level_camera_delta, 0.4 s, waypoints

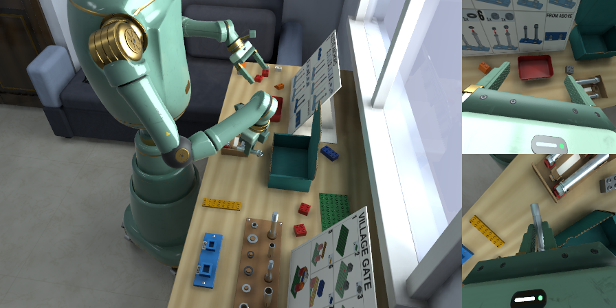R 65 874 885, -15 98 11, 55 -1 83, 16. L 108 804 1248, 64 70 -33, -46 0 -89, 110. Base. Camera 980, 0 71 70, 100 0 0

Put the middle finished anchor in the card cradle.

R494500544490447479485 L500500500 B500500500
